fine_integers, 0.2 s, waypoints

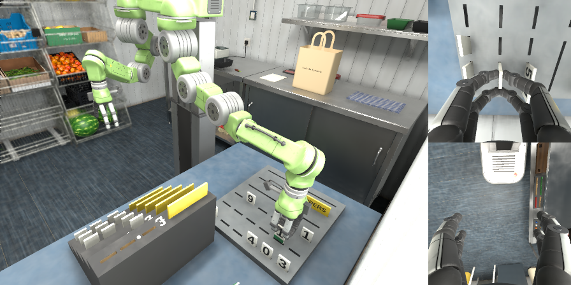R 314 -48 162, 0 0 -100, 0 100 0, 126, tips 18 -74 147, 18 74 147, -18 74 147, -18 -74 147. L 103 789 82, 0 0 -100, -99 -11 0, 0, tips 18 10 145, 18 -7 145, -18 -5 146, -18 5 146. Base. Camera 594 1031 678, -55 -65 -52, -78 63 4
31371,-4800,16233,0,31392,15,12610,1842,-7382,14668,1842,7364,14674,-1842,7364,14674,-1842,-7363,14674,10271,78860,8172,23350,-20981,39,19,1812,957,14525,1842,-662,14488,-1842,-526,14585,-1842,477,14611,0,0,0

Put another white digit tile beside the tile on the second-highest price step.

31366,-4780,16233,-1,31401,16,12610,1842,-7381,14669,1842,7362,14675,-1842,7362,14675,-1842,-7362,14675,10315,78894,9261,23341,-20981,54,0,1814,-543,13775,1842,1467,13299,-1842,1937,13155,-1842,-1995,13124,19,0,-1
